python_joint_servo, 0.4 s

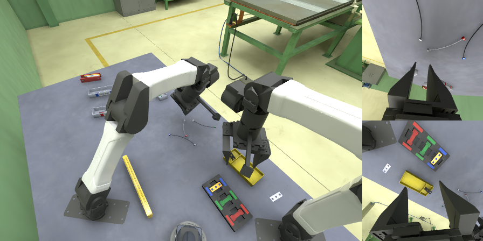R joints 41 -4 105 81 90 43, 203 -135 138, -2 -1 -100, 2 100 -2, 75. L joints 38 41 61 72 120 91, 462 46 70, 38 34 -86, -80 59 -12, 30. Camera -83 9 642, 65 8 -76, 12 -99 0
right.servo_j([0.721, -0.066, 1.825, 1.407, 1.570, 0.744])
right.gripper.move(0.075)
left.servo_j([0.662, 0.718, 1.059, 1.255, 2.093, 1.594])
left.gripper.move(0.030)

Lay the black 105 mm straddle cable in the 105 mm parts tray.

left.servo_j([0.699, 0.814, 1.033, 1.184, 2.102, 1.553])
